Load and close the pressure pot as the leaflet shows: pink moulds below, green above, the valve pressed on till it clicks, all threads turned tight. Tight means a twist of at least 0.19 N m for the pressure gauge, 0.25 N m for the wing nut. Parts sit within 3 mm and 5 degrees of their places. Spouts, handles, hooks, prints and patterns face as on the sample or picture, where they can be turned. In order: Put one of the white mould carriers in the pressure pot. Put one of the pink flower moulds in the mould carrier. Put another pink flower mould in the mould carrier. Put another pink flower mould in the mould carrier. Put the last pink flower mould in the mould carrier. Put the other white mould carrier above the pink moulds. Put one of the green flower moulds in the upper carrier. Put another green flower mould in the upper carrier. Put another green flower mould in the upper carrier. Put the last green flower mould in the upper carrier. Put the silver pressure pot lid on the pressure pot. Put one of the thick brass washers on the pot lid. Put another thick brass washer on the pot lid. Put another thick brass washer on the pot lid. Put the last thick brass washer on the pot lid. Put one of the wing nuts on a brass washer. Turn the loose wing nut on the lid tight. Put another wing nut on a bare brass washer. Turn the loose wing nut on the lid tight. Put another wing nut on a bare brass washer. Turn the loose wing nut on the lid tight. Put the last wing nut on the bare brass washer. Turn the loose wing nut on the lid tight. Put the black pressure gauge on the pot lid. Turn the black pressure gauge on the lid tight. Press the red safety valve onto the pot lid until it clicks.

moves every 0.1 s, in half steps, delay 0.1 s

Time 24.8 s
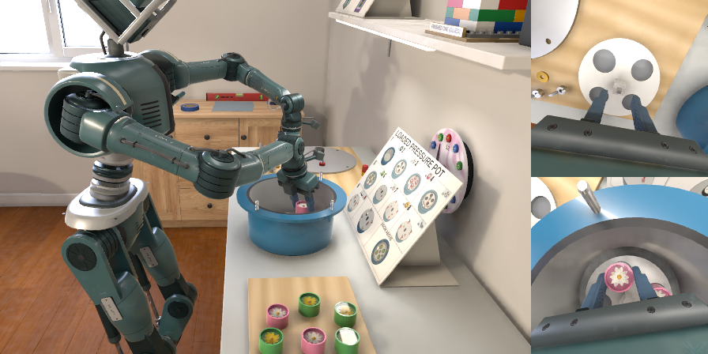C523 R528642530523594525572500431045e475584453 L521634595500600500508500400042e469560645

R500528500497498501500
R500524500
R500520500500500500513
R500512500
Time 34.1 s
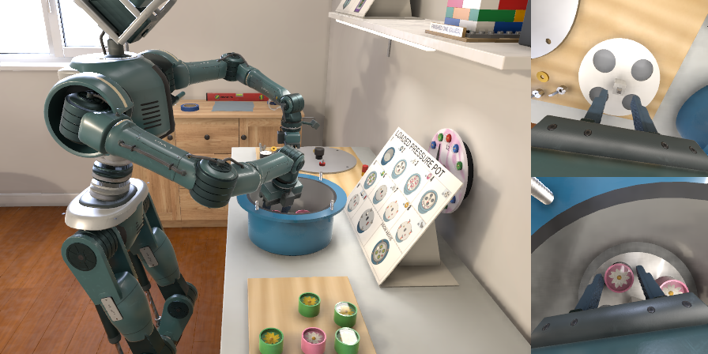C523 R507649530483594530586499551058e473588452 L521634595500600500508500400042e469560645

R500470496
R502444482498500499500
R504424464497498498500
R508414443493496496500
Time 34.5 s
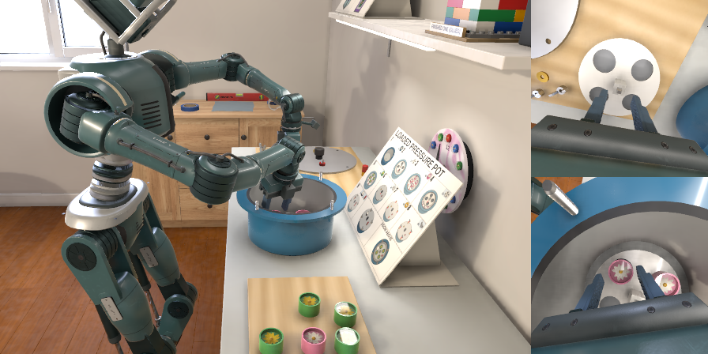C523 R507640527484594529586499552058e473585450 L521635595500600500508500400042e469560645

R508416424489496495500
R510424411487494494500
R511434405488494492500e481448445
R512458396488492492500
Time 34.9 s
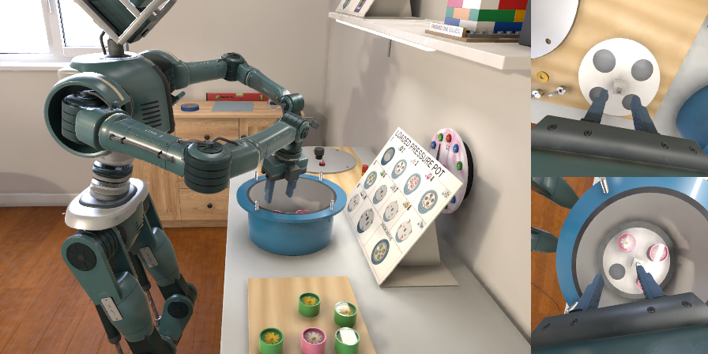C523 R509623511487597521584499555058e472574440 L521634595500600500508500400042e469560645

R512482386487492494500
R513498380485492493500
R515502381485494490500
R514508383487494491500
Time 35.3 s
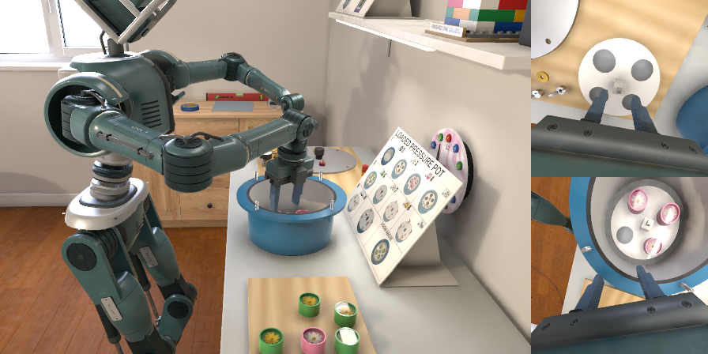C523 R512619487493599512581499559058e465568427 L521635595500600500508500400042e469560645

R514514383488492492500
R514524383487492491500
R514530386484492487500
R514534386484492487500
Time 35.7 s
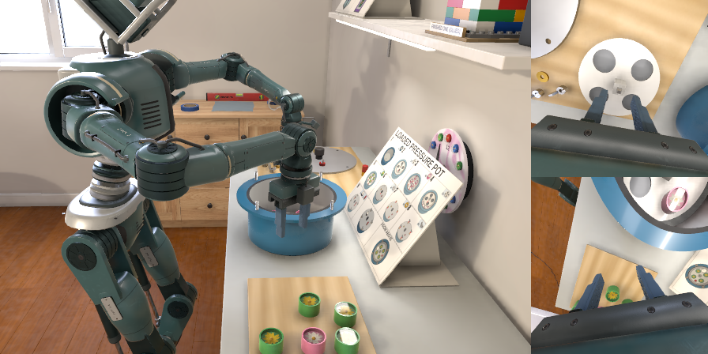C523 R516623462499600502577499564058e456567417 L521634595500600500508500400042e469560645

R513536387486492489500
R513538387488494490500
R515536388488494490500
R516536387488492490500
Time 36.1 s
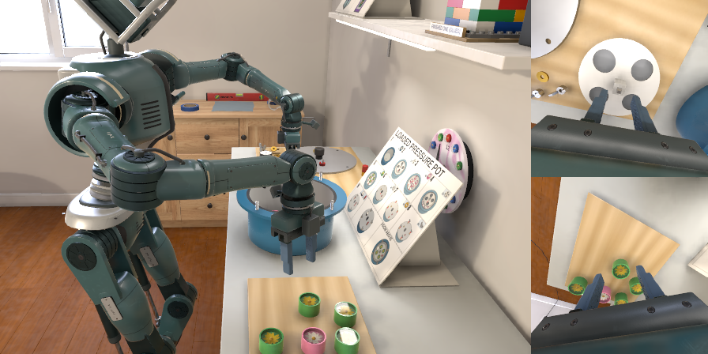C523 R519631438508599493574499567058e447569411 L521634595500600500508500400042e469560645

R515534388488492490500
R512534396488494490500
R510530407489494491500
R508522432493496493500
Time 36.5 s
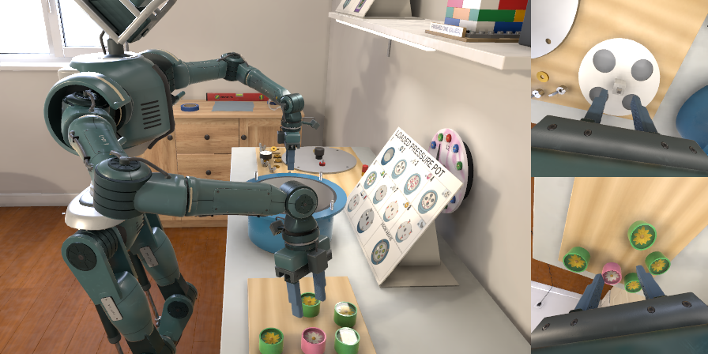C523 R522638415516598485570500571058e442571407 L521634595500600500508500400042e469560645

R505512456494498494500
R503506481
R502502494
hold
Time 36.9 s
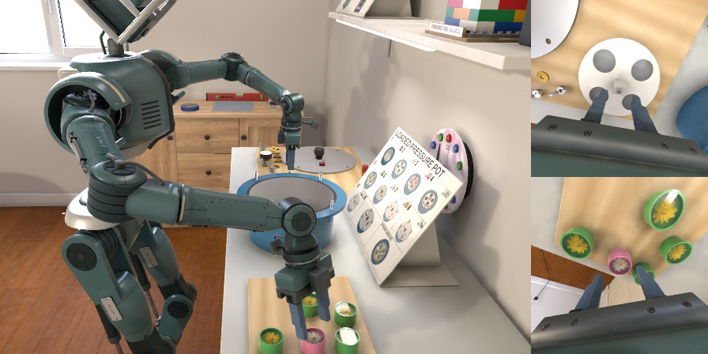C523 R523641407519597482569500572058e440572406 L521634595500600500508500400042e469560645

hold
R501508503499498502500
R502518504e507502504
R503532502e510506507
R503536502e510506507
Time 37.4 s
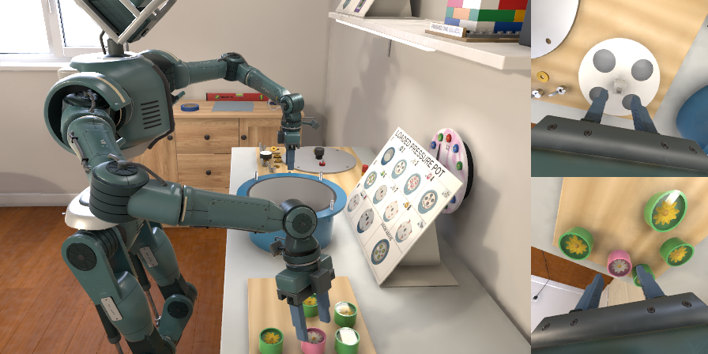C523 R523642407518597482568501573058e441572407 L521635595500600500508500400042e469560645

R500534500e504510505
R500522500
R500510500
hold
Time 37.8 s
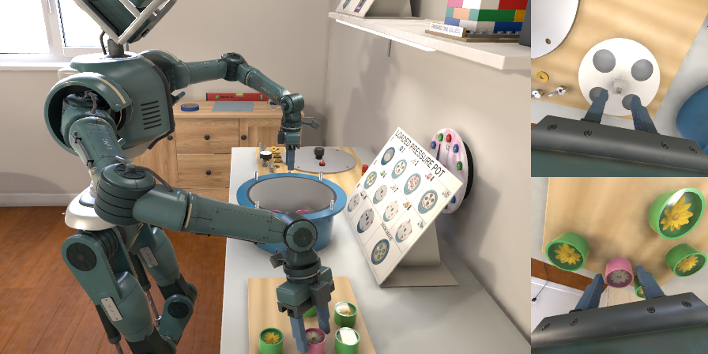C523 R524649407518597482568501573058e442574408 L521635595500600500508500400042e469560645

hold
R500502500500498500485
hold
hold
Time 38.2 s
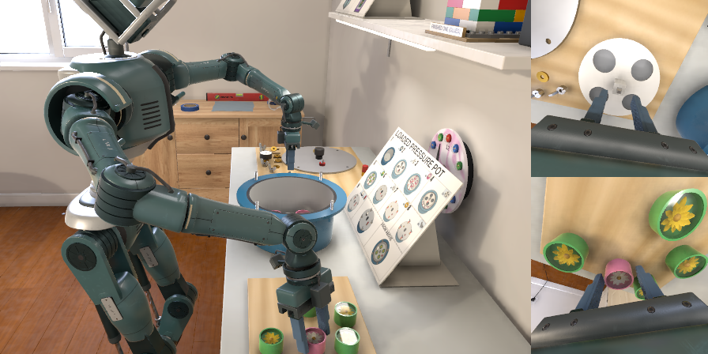C523 R524649407519597482568501574052e442574408 L521634595500600500508500400042e469560645

hold
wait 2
R499486502500500500497
R498470506
R499446521
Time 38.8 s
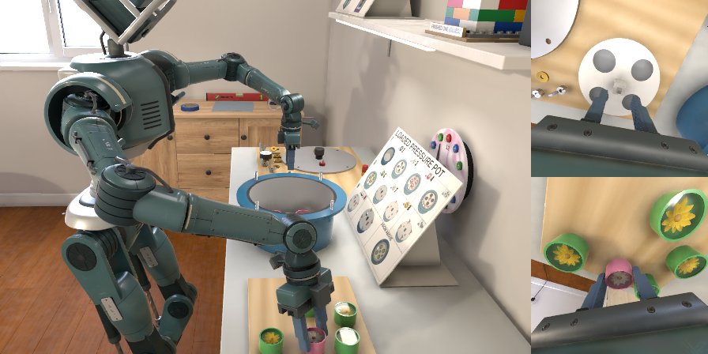C523 R524649408518597482568501574045e442574408 L521635595500600500508500400042e469560645

R496432540500504500500
R493438562498530499500
R488452581498556499500
R486462596500564500500
